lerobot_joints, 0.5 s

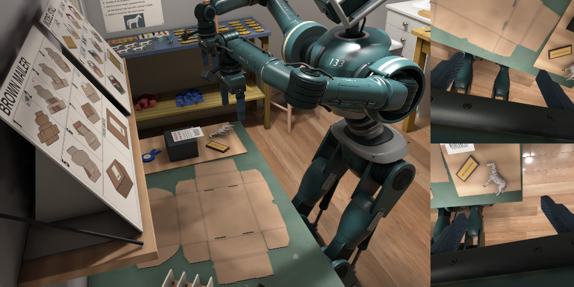R joints 10 117 -4 111 119 -86 18, 339 -425 287, 0 5 -100, -2 -100 -5, 110. L joints 107 7 -85 85 106 -98 81, 414 -44 297, 0 0 -100, 0 -100 0, 110. Torso joints 371. Base. Camera 850 1035 884, -28 -81 -52, -93 37 -9
{"right_j1.pos": 9.7, "right_j2.pos": 116.5, "right_j3.pos": -4.1, "right_j4.pos": 111.4, "right_j5.pos": 119.2, "right_j6.pos": -85.5, "right_j7.pos": 18.3, "right_grip.pos": 100, "left_j1.pos": 106.8, "left_j2.pos": 6.6, "left_j3.pos": -85.0, "left_j4.pos": 85.2, "left_j5.pos": 106.2, "left_j6.pos": -98.0, "left_j7.pos": 80.5, "left_grip.pos": 100, "t1.pos": 370.9, "forward.pos": 0.0, "left.pos": 0.0, "turn_left.pos": 0.0}

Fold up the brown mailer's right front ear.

{"right_j1.pos": 23.3, "right_j2.pos": 102.1, "right_j3.pos": -19.2, "right_j4.pos": 113.6, "right_j5.pos": 113.6, "right_j6.pos": -85.5, "right_j7.pos": 19.3, "right_grip.pos": 100, "left_j1.pos": 106.9, "left_j2.pos": 6.6, "left_j3.pos": -84.9, "left_j4.pos": 85.2, "left_j5.pos": 106.3, "left_j6.pos": -98.1, "left_j7.pos": 80.5, "left_grip.pos": 100, "t1.pos": 370.5, "forward.pos": -0.1, "left.pos": 0.1, "turn_left.pos": 0.0}
